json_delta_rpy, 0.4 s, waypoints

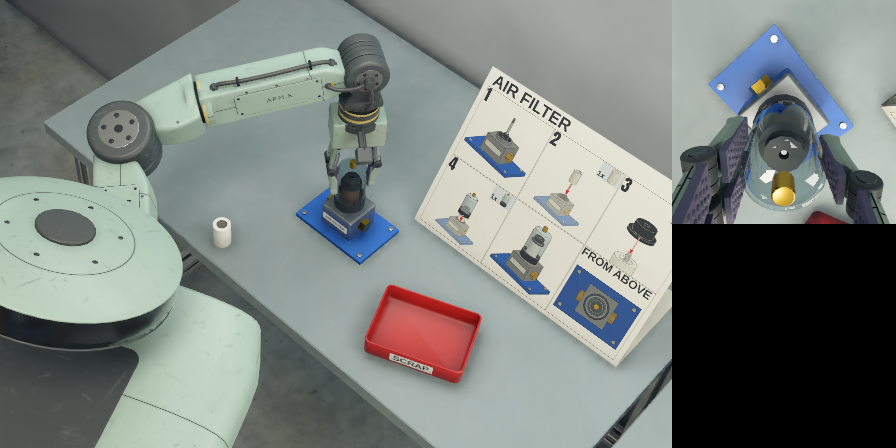R 742 -140 975, 0 0 -100, 42 -91 0, 49. Base. Camera -441 -416 2341, 61 15 -78, 31 -95 6

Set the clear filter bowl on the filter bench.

{"arm": {"position": {"x": 0.7, "y": 7.3, "z": 68.6}, "rotation": {"roll": 0.0, "pitch": 0.0, "yaw": -3.1}, "grip": 0.34}}
